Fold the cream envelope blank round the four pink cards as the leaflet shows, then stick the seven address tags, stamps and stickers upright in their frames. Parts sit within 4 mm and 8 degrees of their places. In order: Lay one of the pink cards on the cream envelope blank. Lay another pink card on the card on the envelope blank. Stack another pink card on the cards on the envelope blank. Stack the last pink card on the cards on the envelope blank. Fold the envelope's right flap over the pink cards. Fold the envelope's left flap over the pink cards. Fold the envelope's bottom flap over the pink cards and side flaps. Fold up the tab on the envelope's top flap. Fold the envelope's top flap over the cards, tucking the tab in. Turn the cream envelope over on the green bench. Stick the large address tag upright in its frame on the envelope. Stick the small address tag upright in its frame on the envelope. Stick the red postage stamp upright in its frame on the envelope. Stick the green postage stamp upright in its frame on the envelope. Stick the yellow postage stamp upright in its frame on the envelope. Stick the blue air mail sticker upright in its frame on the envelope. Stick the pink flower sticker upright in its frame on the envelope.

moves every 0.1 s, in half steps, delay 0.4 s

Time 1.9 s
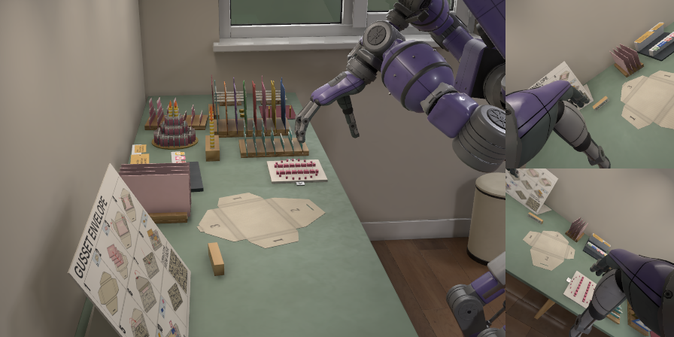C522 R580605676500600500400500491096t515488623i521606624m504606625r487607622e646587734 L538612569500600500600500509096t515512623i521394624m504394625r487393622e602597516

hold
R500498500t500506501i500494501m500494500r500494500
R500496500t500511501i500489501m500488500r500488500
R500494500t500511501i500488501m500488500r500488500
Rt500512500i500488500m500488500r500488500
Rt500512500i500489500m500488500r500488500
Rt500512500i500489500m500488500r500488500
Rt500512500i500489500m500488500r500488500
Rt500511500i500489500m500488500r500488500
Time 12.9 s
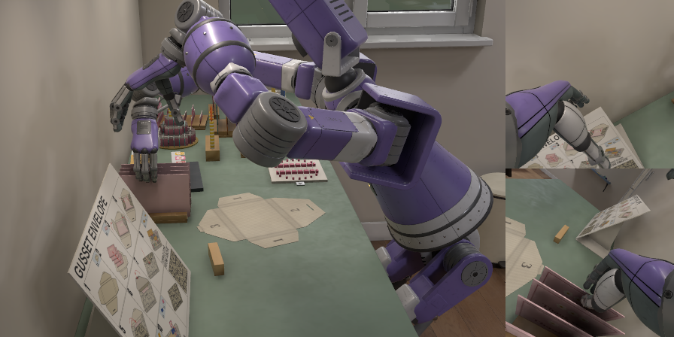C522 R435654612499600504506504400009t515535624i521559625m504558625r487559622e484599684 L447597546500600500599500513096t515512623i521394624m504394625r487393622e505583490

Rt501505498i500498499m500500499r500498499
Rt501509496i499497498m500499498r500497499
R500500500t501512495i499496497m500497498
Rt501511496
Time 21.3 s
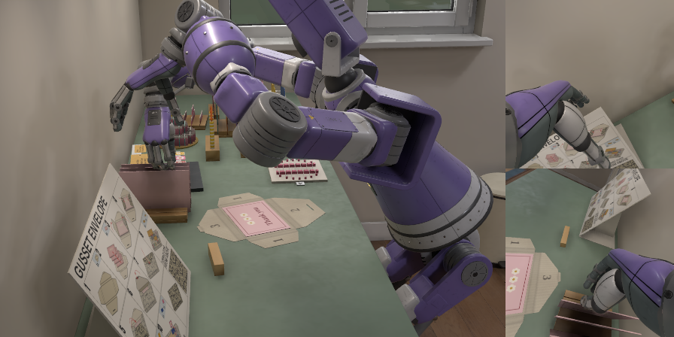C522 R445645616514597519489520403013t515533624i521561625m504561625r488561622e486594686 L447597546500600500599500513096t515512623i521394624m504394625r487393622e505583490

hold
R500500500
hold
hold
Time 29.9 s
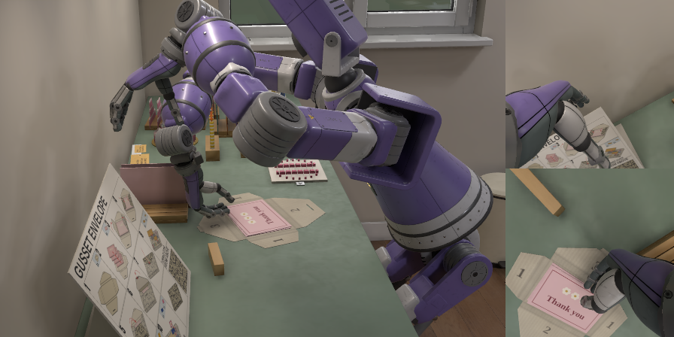C522 R480671609580547536456588483014t515533624i520561626m504561625r487561622e473594661 L447597546500600500599500513096t515512623i521394624m504394625r487393622e505583490

R458458518466460521500
R460460519466460521500
R458458521464458520500
R457462522464458520500
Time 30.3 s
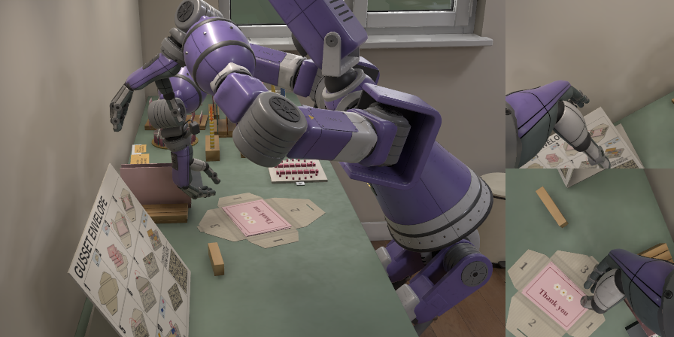C522 R471658610568560542453579461014t515533624i520561626m504561625r487561622e476588665 L447597546500600500599500513096t515512623i521394624m504394625r488393622e505583490

R453468524466458521500
R450476525467460520500
R446482527467460520500
R441488530466458521500e521520532
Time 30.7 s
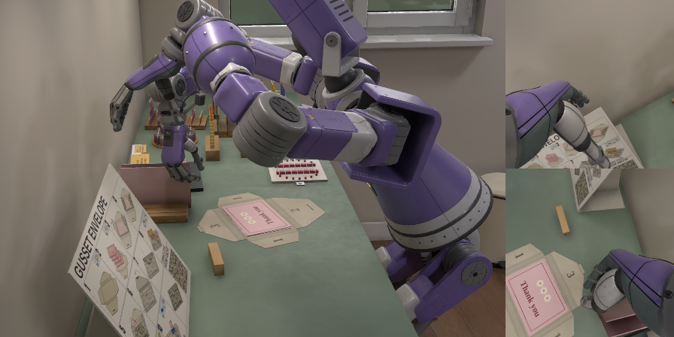C522 R462650614545580540460558429014t515533624i520561626m504561625r487561622e482586676 L447597546500600500599500513096t515512623i521394624m504394625r487393622e505583490

R439494533466458521500
R439496533467460520500
R444500530468464518500
R457500522476472514500
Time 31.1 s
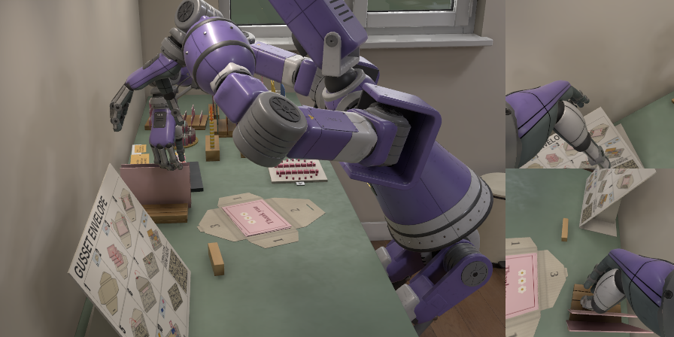C522 R450646619521594528477533408014t515533624i520561626m504561625r487561622e487591686 L447597546500600500599500513096t515512623i521394624m504394625r487393622e505583490

R473500515487482510500
R488500506494492505500
hold
hold
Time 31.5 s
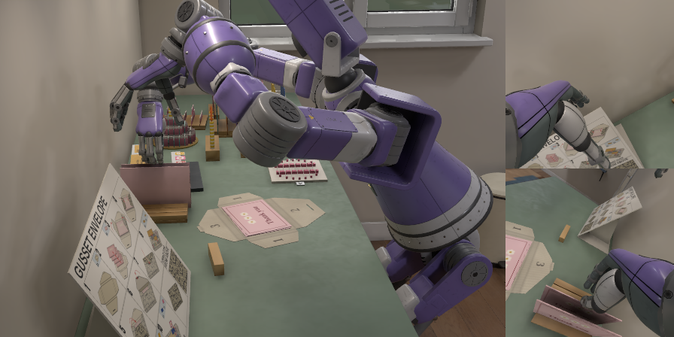C522 R437646624503600508500508400014t515533624i520561626m504561625r487561622e489596690 L447597546500600500599500513096t515512623i521394624m504394625r487393622e505583490

hold
R500504500
R500508500
R499516502
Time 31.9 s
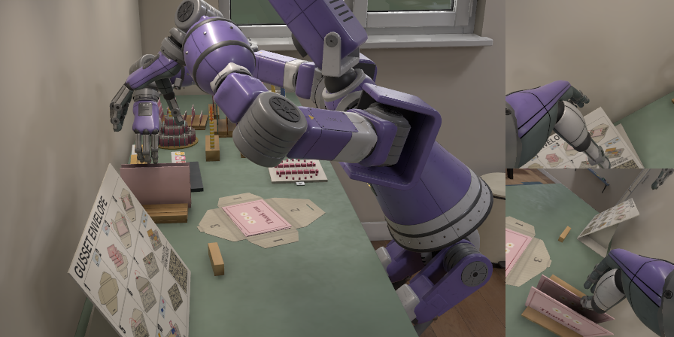C522 R435646625500600504506504400014t515533624i520561626m504561625r487561622e489598690 L447597546500600500599500513096t515512623i521394624m504394625r487393622e505583490

R499524502
R499532502
R500534500500498500500t500502500i501497500m500498500r500497500
R502526501t500505500i501494500m500496500r500495500
R500514500i500494500m500495500r500495500
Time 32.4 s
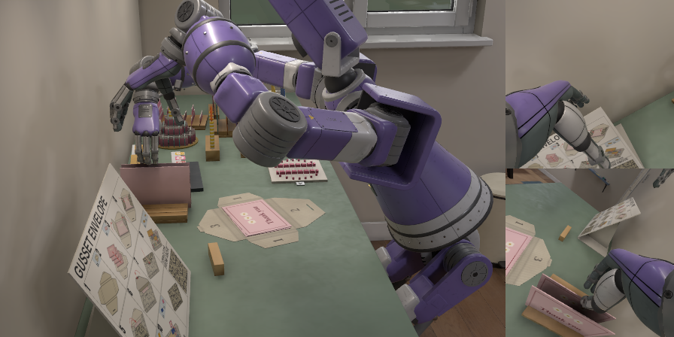C522 R435647625500600504506504400014t515533624i520561626m504561625r487561622e489599690 L447597546500600500599500513096t515512623i521394624m504394625r487393622e505583490

R499506502t500504500i500494500m500495500r500494500
Rt500504500i500494499m500495500r500494500
Rt500504500m500495500
Rt500503500i500497500m500496500
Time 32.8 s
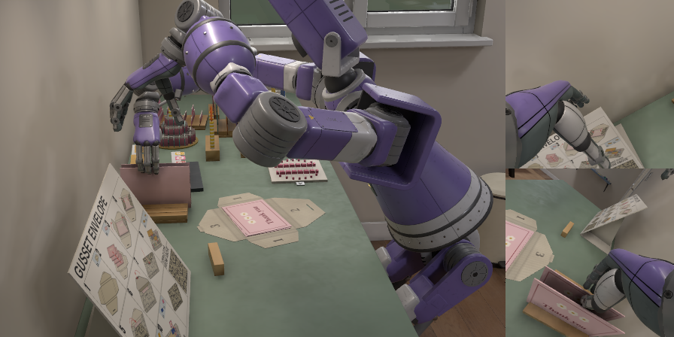C522 R435654626500600504507504400010t515534624i521559626m504559625r487558622e489602690 L447597546500600500599500513096t515512623i521394624m504394625r487393622e505583490

Rt500504498i499498499m500500499r501498499
R502500501t501509497i499495498m500500499r501498499
Rt501512495i499494497m501499498r501497499
Rr500498499
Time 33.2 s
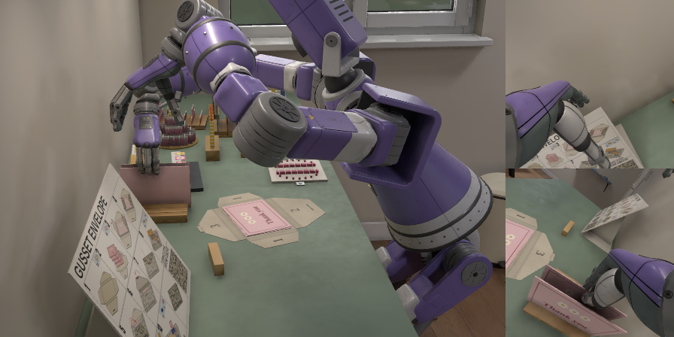C522 R434654626500600504507504400000t515538625i521552625m504553625r487552622e489602690 L447597546500600500599500513096t515512623i521394624m504394625r487393622e505583490

Ri500493498m500498499
hold
R500498500
R500490500
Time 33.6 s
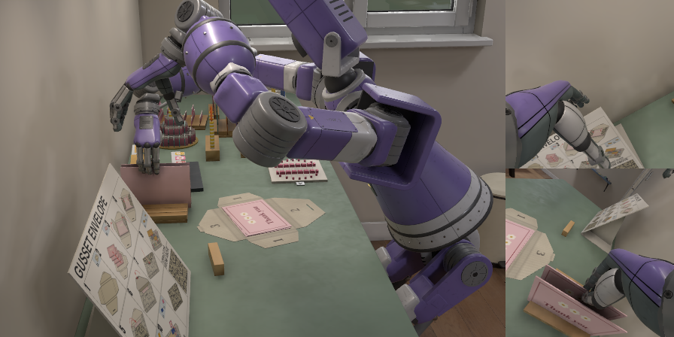C522 R435654626500600504507504400000t515539624i521552625m504553624r487552622e489602690 L447597546500600500599500513096t515512623i521394624m504394625r487393622e505583490

R498480499e497486498
R500458497e501474498
R500438497
R500412497
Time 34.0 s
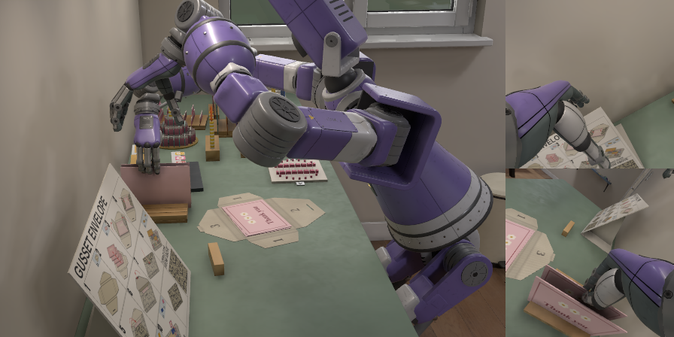C522 R435654626500600504507504400000t515539624i522551626m504552624r487552622e489602690 L447597546500600500599500513096t515512623i521394624m504394625r488393622e505583490

R502402497501502498500
R505390494504504498500
R510388490508508496500e496448482
R519394489513514493500e499440479
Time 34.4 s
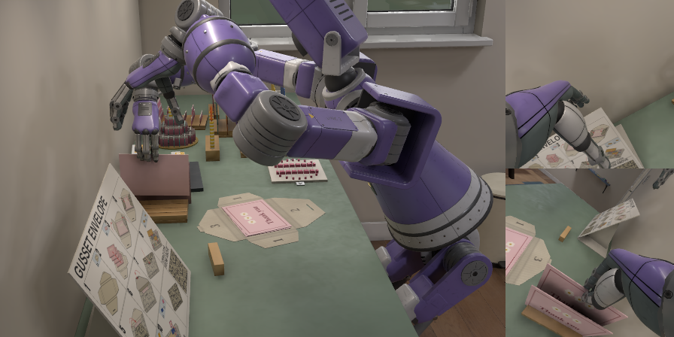C522 R434644626500600504507504400000t515539624i522551626m504552624r487551622e489598690 L447597546500600500599500513096t515512623i521394624m504394625r487393622e505583490

R527394488517522488500e500436474
R534398489522528484500e501436470
R538400487526532483500e501434463
R542410485529534482500e504434460
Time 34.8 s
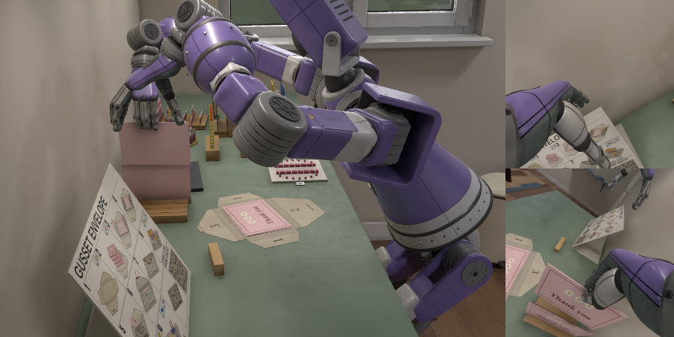C522 R436621624502600508502508400000t515539624i522551626m504552624r487551622e489590688 L447597546500600500599500513096t515512623i521394624m504394625r487393622e505583490

R542430485528534484500e505442461
R543460488525532484500e507456472
R543490488525530484500e505476484
R544526489522528484500e497502498
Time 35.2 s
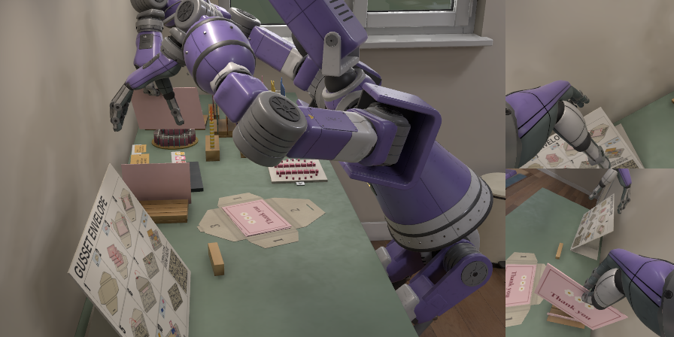C522 R444599622516596522483525405000t515539624i522551626m504552624r487551622e489576681 L447597546500600500599500513096t515512623i521394624m504394625r487393622e505583490

R543556488521526486500e494518508
R544582489521526486500
R544594489520524488500t501511497i499492497m500499501
R544602489517524488500
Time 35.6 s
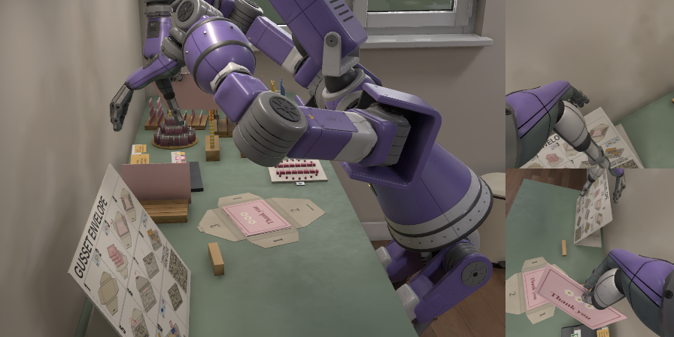C522 R454593620532588535467545417000t515539624i522551626m504552624r487551622e490566675 L447597546500600500599500513096t515512623i521394624m504394625r487393622e505583491

R544602489517524488500e492524507
R544602489519524489500e490520500
R545602487519524489500e485524496
R547604488517524488500e482526491
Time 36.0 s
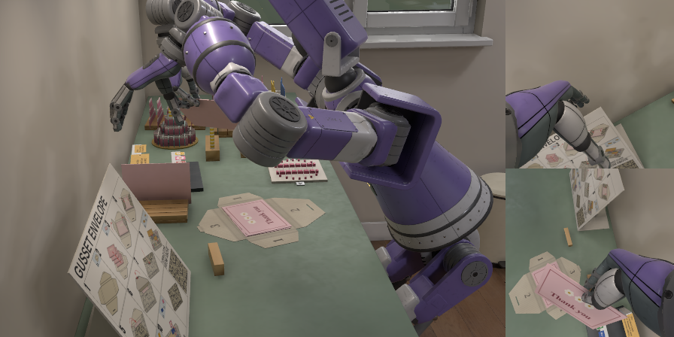C522 R464610618547579540458560432000t515539624i522551626m504552625r487551622e489571677 L447597546500600500599500513096t515512623i521394624m504394625r487393622e505583490

R546606490518524486500
R546604490520524488500
R544602489519524489500
R543600490517522491500e476534476
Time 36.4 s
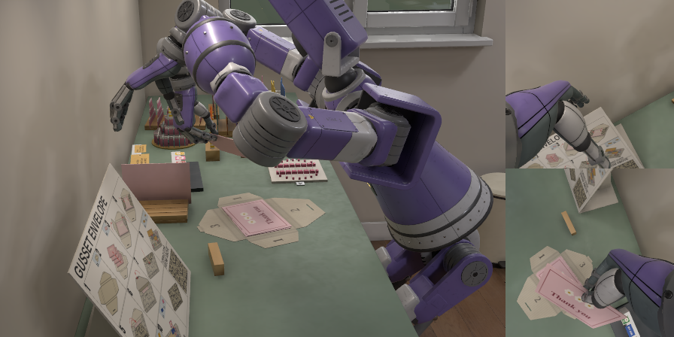C522 R474631616561569540453572449000t515539624i522551626m504552626r487551622e486576678 L447597546500600500599500513096t515512623i521394624m504394625r488393622e505583490

R542594492516520490500
R532572495513516493500i498492496m501499498
R521546496508512496500
R508520499
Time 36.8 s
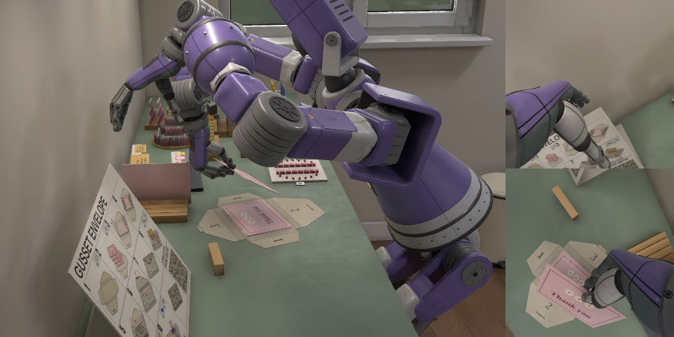C522 R484652614573557538453582468000t515539624i522551626m504552626r487551622e481583674 L447597546500600500599500513096t515512623i521394624m504394625r487393622e505583490

R503506500
R500500500500500500500
hold
hold
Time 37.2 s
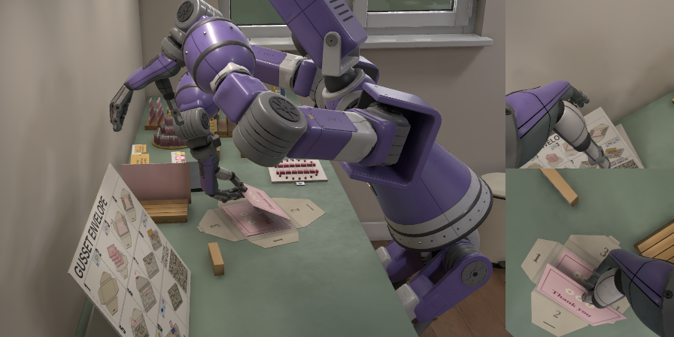C522 R490665613579550534454587480000t515540624i521552625m504552624r487551622e477590670 L447597546500600500599500513096t515512623i521394624m504394625r488393622e505583490

R500502500498498499500
R497508500497498498500
R496516502495498496500
R495524503495498496500
R492532501495498496500
R488534496498500496500t501508497i500494498m500499500r500499500
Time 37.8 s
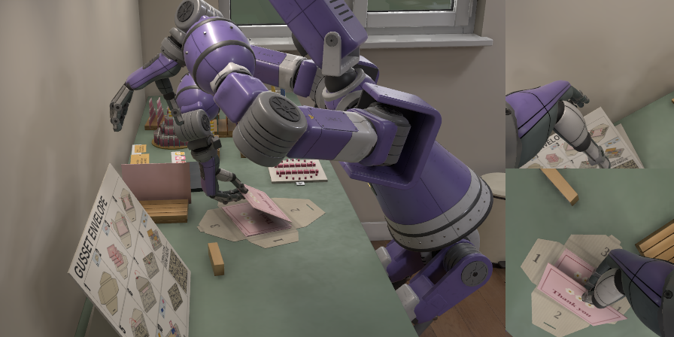C522 R490666613580550534454587480000t515540624i520552625m505552624r487551622e477591670 L447597546500600500599500513096t515512623i521394624m504394625r488393622e505583490

R487534495t500503499i500498499m500499500r500499500
R487530495500502497500t500499500i500501500m500501500r500501500e493514487
R492518497t500498500i500501500m500501500
Rt500498500i500502500m500502500r500502500
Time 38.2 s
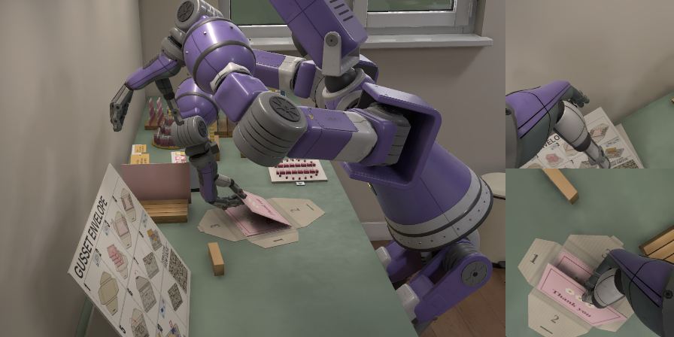C522 R489671613580549534457587476000t515540624i520552625m505552624r487551622e477594670 L447597546500600500599500513096t515512623i521394624m504394625r487393622e505583490

R500498500t500498500i500502500m500503500r500503500
R500496500t500495500i500507500m500506500r500507500
R500496500t500496500r500508500
R500496500m500504501
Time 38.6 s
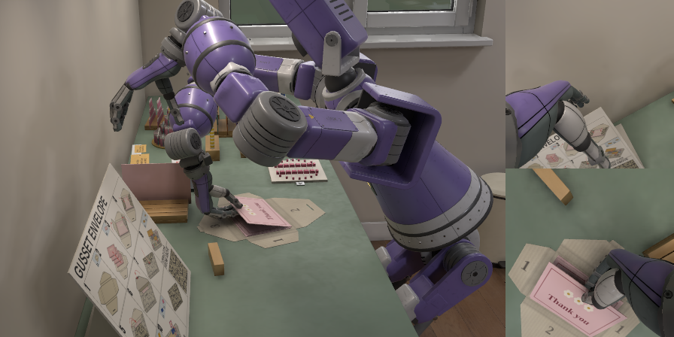C522 R487676612582547533459588477000t515538624i521554626m505553625r487552622e475598667 L447597546500600500599500513096t515512623i521394624m504394625r487393622e505583490

hold
hold
hold
R492498497
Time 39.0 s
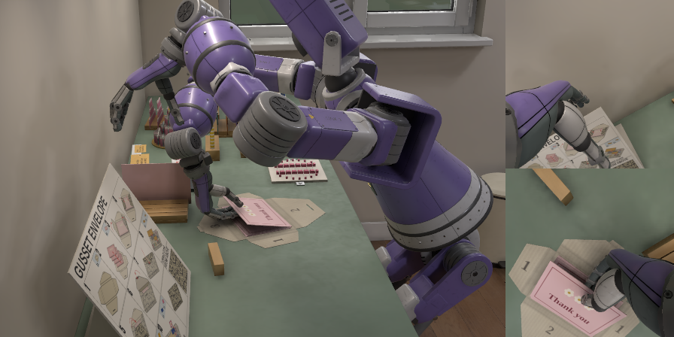C522 R487676612582547533459588476010t515534624i521559626m505559625r487558622e475598667 L447597546500600500599500513096t515512623i521394624m504394625r487393622e505583490

R483494492
R470482487
R464468485
R461446488498496503500
R464430495492490507500
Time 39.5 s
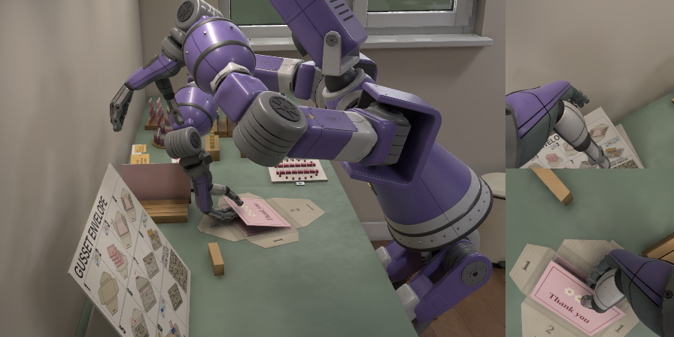C522 R486675612582547533459588476013t515533624i521561626m505560626r487561622e475597667 L447597546500600500599500513096t515512623i521394624m504394625r487393622e505583490

R462434506483478512500e512466517
R461448518474468517500e520468533
R459456524468462521500
R459458526467462523500
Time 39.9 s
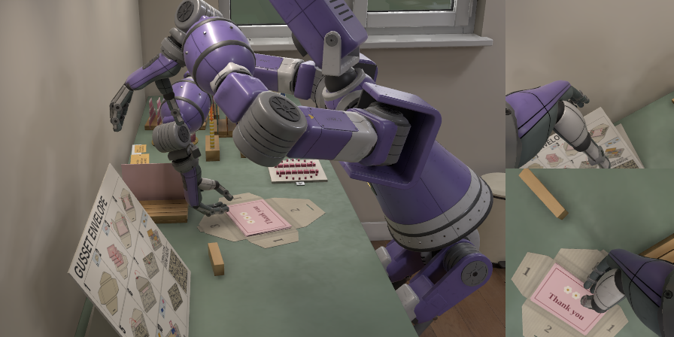C522 R479669609581548533458588476013t515533624i521561626m505560626r487561622e474595665 L447597546500600500599500513096t515512623i521394624m504394625r487393622e505583490

R456460527467460523500
R456460527467460523500
R457464530467460523500
R455468531467460523500
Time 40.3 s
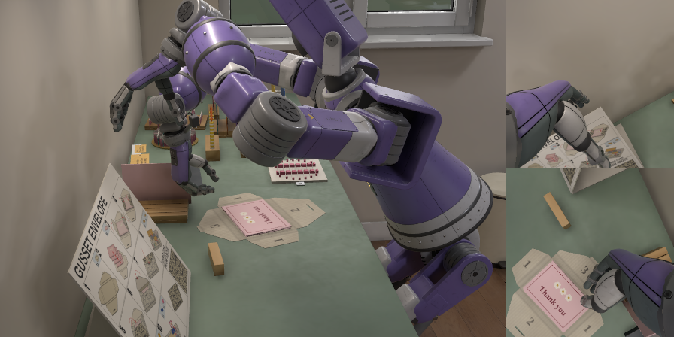C522 R471657612567563539456576453013t515533624i521561626m505560626r487561622e478589671 L447597546500600500599500513096t515512623i521394624m504394625r488393622e505583490

R450476535467460523500
R445480535466460524500
R439488539467460523500
R438494540467460523500e519524525
